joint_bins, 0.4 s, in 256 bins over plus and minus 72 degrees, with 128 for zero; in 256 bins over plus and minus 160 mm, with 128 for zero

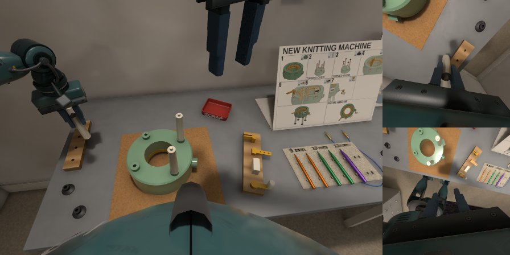R joints 132 24 -95 102 -49 96 44, 341 -53 423, -2 -2 -100, 56 -83 0, 38. L joints 80 59 -86 91 -96 86 61, 489 344 140, -1 1 -100, -48 88 1, 19. Torso joints 410. Base. Head 0 49. Camera 107 0 552, 66 0 -75, 0 -100 0

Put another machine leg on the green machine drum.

128 128 128 128 128 128 128 88 130 125 131 157 129 136 198 24 128 128 128 128 128 128
